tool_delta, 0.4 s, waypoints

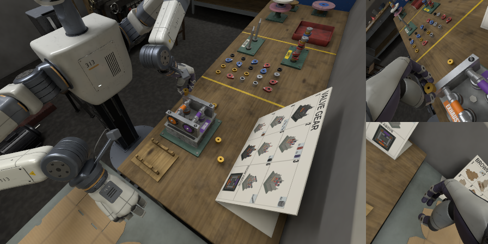R -169 521 111, 0 100 0, 83 0 -56, 24, tips 15 27 124, 23 66 126, 7 67 125, -9 40 66, -21 39 59. L -16 490 527, 1 100 -1, -68 0 -74, 20, tips 14 -26 124, 25 -59 126, 6 -61 126, -10 -40 66, -22 -39 60. Camera 657, -5 80 60, 100 6 0

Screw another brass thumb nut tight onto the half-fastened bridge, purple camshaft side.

R500500500500500500501t500500500i500500500m500500500l500500499 L499501500499500561483t501486497i499504498m500505497r500500497l501499497
